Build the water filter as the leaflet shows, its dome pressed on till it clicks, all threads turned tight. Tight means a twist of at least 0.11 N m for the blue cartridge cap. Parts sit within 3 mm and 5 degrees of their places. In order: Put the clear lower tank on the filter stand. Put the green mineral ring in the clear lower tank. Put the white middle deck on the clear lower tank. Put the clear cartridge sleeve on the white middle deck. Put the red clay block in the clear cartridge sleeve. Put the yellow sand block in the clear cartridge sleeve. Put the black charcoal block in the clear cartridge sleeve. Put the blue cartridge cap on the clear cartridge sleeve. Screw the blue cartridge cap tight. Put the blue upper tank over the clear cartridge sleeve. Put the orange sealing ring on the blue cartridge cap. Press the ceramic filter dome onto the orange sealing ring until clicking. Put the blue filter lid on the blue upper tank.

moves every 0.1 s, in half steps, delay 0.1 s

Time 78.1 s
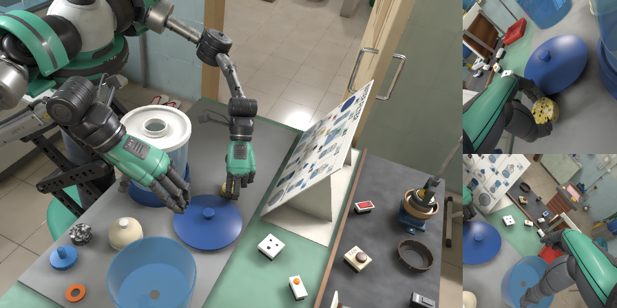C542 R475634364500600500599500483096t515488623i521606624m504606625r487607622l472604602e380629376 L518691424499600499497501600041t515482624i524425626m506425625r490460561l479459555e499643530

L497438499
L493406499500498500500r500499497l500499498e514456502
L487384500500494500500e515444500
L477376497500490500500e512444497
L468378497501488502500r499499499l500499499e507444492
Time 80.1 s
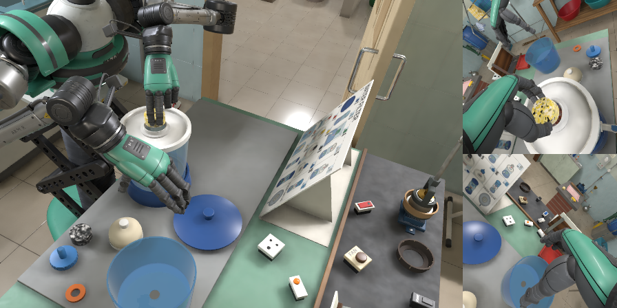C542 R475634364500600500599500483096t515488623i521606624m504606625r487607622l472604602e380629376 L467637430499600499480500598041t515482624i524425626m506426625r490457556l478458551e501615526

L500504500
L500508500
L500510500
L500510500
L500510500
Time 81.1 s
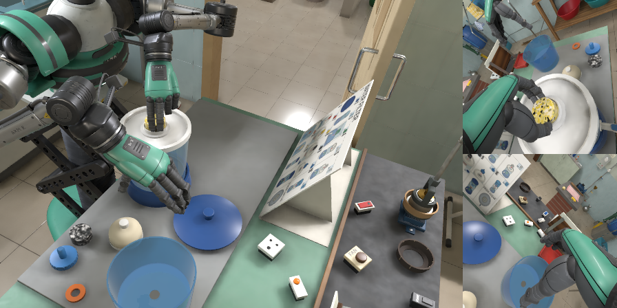C542 R475634364500600500599500483096t515488623i521606624m504606625r487607622l472604602e380629377 L467641430499600499480500598041t515482624i524425626m506426625r490457556l478458551e502617527

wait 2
Ri501500500r500487501l500497502
Ri502500500m501500500r500460494l502476507
Ri502500500m502500500r502439468l506444494
Rm502500500r503450451l507440465
Rr502476457l504463454
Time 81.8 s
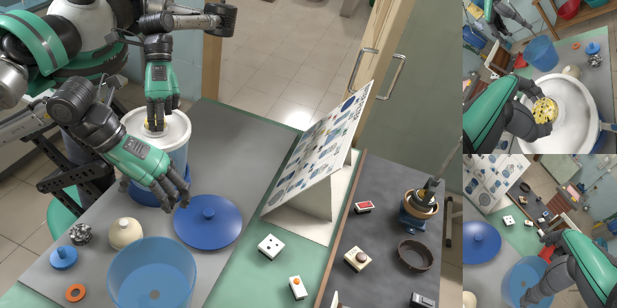C542 R475634364500600500599500483096t515488623i523605624m505606625r487563613l474575609e380629377 L467641430499600499480500598041t515482624i524425626m506426625r490457556l478458551e502618527

Rr501495479l501492468
Rl500501486
Rt500501500i501497501m500499500r500501495l501501494 Lt502487498m500506499
R496508500500498500500t500506501i500490501m500493500r500501495 Lt501494499i500503499m500503499
R490524502500492500500t500511501i500486501m500488500 Lt500501500i500499500m500499500
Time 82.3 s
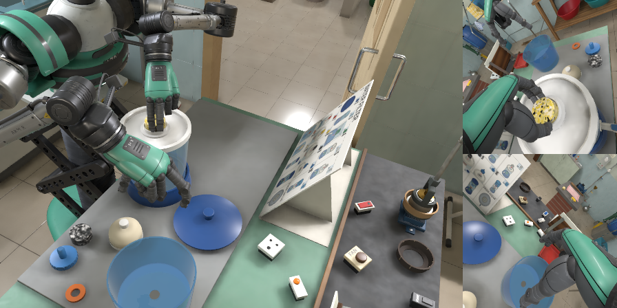C542 R475634364500600500599500483096t515488623i523605624m506606625r490539570l479539561e380629377 L467641430499600499480500598041t515482624i524425626m506426625r490457556l478458551e502618527

R480542509500480500500t500515501i500488500m500488500 Li500499500
R471554518500464500500t500513500i500489500m500488500 Lt500501500i500498500m500498500
R465554525498450501500t500512500i500491500m500488500 Lt500502500i500498500m500498500
R466548527498444501500t500506500i500496500m500494500 Lt500504500i500496500m500496500r500501501l500501501
R469542528500442500500t500505500i500497500m500495500 Lt500504500m500496500r500502504l500502503
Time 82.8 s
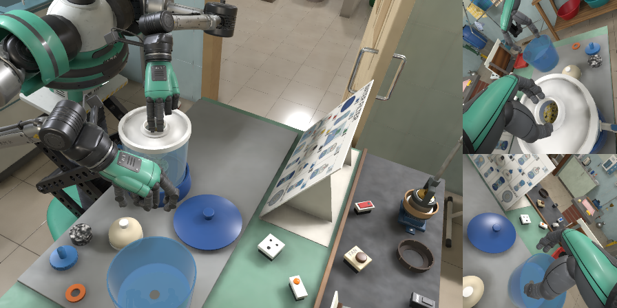C542 R469646367500600500600500509065t515507624i523585626m506588625r490540566l479539559e368625378 L467641430499600499480500598046t515484624i524422625m506423625r490457556l478458551e502618527

R469540528501440502500t500505500i500498500 Ll501502505
R466538527501440502500t500499500i501500500m500499500 L506492504r500501506l500501503
R464536527501440502500t500504500i500497500m500497500 L514480511m500499500l501502503
R462534528500440500500t500499500i500499500m500499500e500504500 L535476537500498500500r500500504l501502503
R462534528500440500500e506512499 L559480565500494500500r500500502l501501504
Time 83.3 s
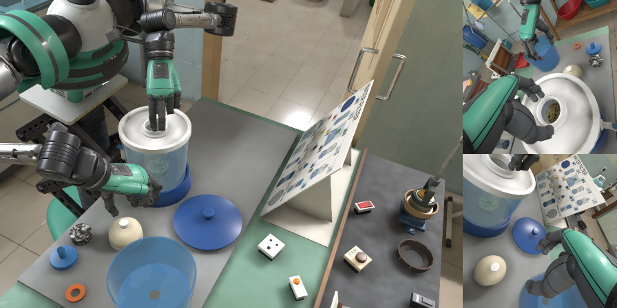C542 R460656375499600501580500560056t515511624i524582626m506583625r490540566l479539559e364623379 L468639431499600499480500598053t515488624i524419625m506419625r490459562l478460556e502617528

R462534528498440501500i500501500e506518499 L579486585500488500500r500500502l500500502
R461534529499440503500e513524499 L587490594500482500500r500500502
R459534526499440503500e513524499 L589494598503478501500l500499501
R458532519498440501500e511520499 L589492598502474499500r500501501
R457534517498440501500e511520499 L589496598502472499500
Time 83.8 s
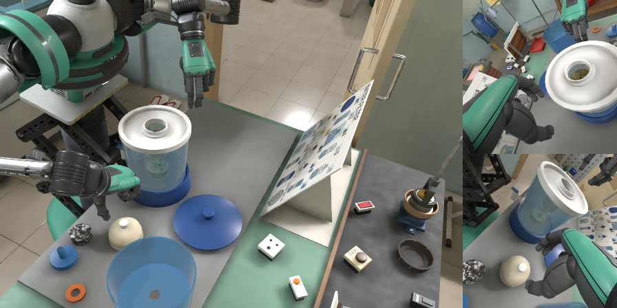C542 R449665382499600500535500594056t515511624i524582626m506582625r490540566l479539559e366626379 L489636453499600499468501595054t515488624i524419625m506419625r490459566l478461559e505619553

R457534516499440503500 L587496599501472502500
R457534511499440503500 L587496599501472502500
R457536507498440501500 L587498599502472499500
R453540498498442501500 L585498599502472499500e463496581
R448544487501446502500 L585496599502472499500e460494576
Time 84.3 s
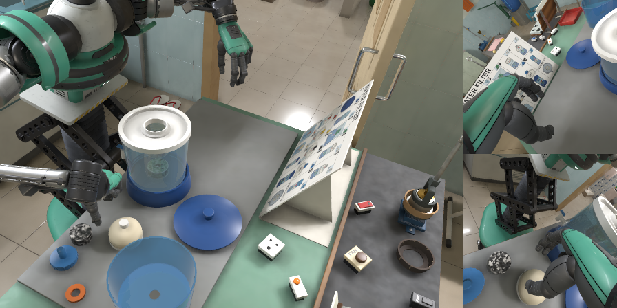C542 R437675385499600500479500598056t515511624i524582626m506582625r490540566l479539559e367630379 L513635480499600499444501583054t515488624i524419625m506419625r490460566l479461560e499620580

R453542480501460502500 L585496599502472499500e459494565
R467536476498476501500 L584496600502474499500
R481524482498488501500 L584494602502480499500
R492510493 L584494600502486499500
L571496586500492500500
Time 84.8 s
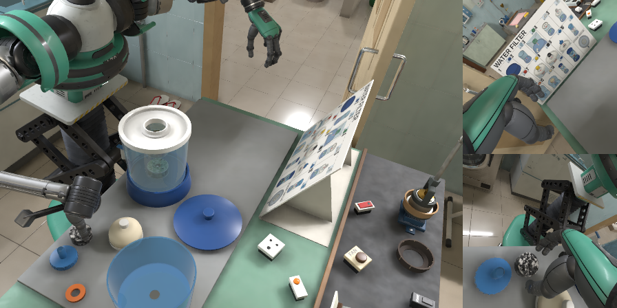C542 R427685381498600500449499586056t515511624i524582626m506582625r490540566l479539559e365629379 L536634508500600499426500567054t515488624i524419625m506419625r490460566l479461560e488619597

L554496565500496500500
L531498539
hold
L501500502
hold
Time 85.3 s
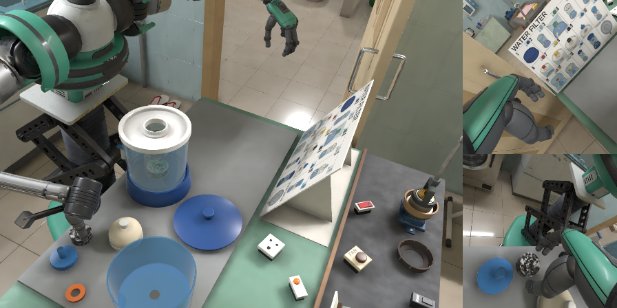C542 R427685381498600500449499586056t515511624i524582626m506582625r490540566l479539559e365629379 L548633523499600499424500565054t515488624i524419625m506419625r490460566l479461560e484619601

hold
R499510498
R498524496t500501500i500499500m500499500
R497534497t500503500m500498500
R497536499t500501500m500499500
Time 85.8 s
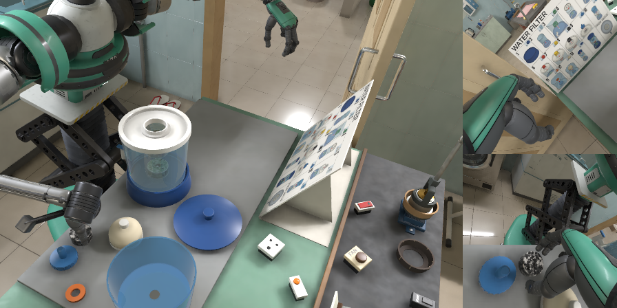C542 R427688380498600500449499586055t515512624i524582626m506582625r490540566l479539559e365630379 L548633523499600499424500564054t515488624i524419625m506419625r490460566l479461560e484619601

R500526500t500503500i500498500m500498500
Rt499500500i500499500m500499500
Rt500501500
Ri500499500m500499500
Rt500505500i500495500m500495500
hold
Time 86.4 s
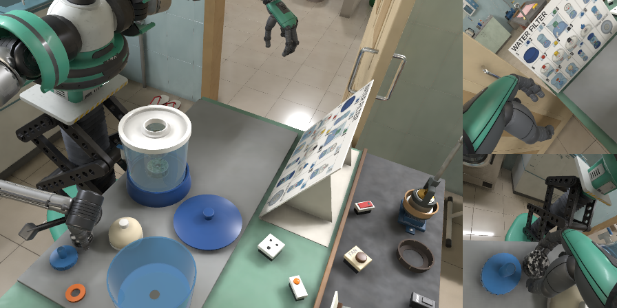C542 R427693380498600500449499586051t515514624i524580626m506580625r490540566l479539559e366632380 L548633523499600499424500564054t515488624i524419625m506419625r490460566l479461560e484619601

Ri500495500m500495500
Rt500499500i500499500m500499500
Rt500506499i500497499m500498499r500500499
Rt501512498i499495499m500495498r500500497l500500498
Rt501516497i499493499m500494498
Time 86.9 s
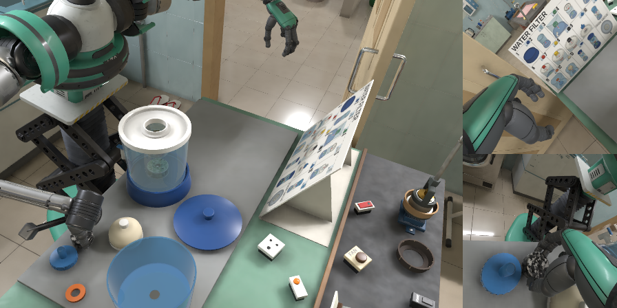C542 R427693380498600500449499586044t515517624i524576625m506576625r490540566l479539559e366632380 L548633523499600499424500564054t515488624i524419625m506419625r490460566l479461560e484619601

Rt501514498r500500497l501500497
Rt501514498i499492499m500493499r500500497
Rr500500497l501501498
Rr500500497l500500498
hold
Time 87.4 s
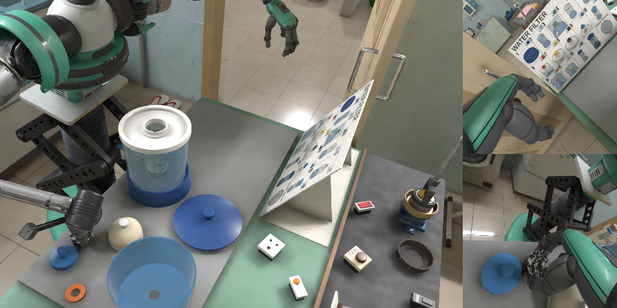C542 R427693380498600500449499586042t515518624i523575625m506575625r490540561l479540555e366632380 L548633523499600499424500564054t515488624i524419625m506419625r490460566l479461560e484619601

Rm500493498r500501497l500500498
R501476502
R502442504500502500500
R509408516500514500500r500501498l500501498 L500498500
R519386531500526500500
R530382541500538500500
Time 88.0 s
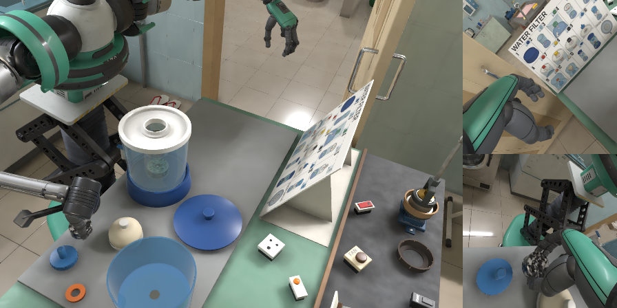C542 R428681382498600500452499588042t515518624i523575625m506575625r490541558l479540553e364627379 L548633522499600499424500564054t515488624i524419625m506419625r490460566l479461560e484619601

R541388545502548499500r499501499l500501499
R548394546502554499500
R554398550502556499500
R562404557502556499500
R567412564502556499500
